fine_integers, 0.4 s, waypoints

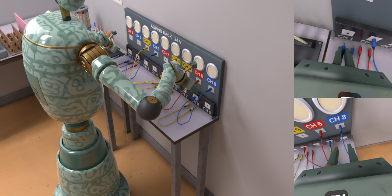R 483 -379 204, 64 -1 -76, -1 -100 0, 28. L 524 379 54, 65 -1 -76, -2 -100 0, 11. Base. Camera -422 -1339 1149, 44 67 -60, 81 -58 -5
48297,-37887,20403,29459,-218,10762,2848,52450,37933,5388,29415,-290,10817,1106,0,0,0

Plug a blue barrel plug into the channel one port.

48329,-37914,20426,29510,-202,10632,2848,53555,37378,5973,29472,-120,10836,0,21,41,-3
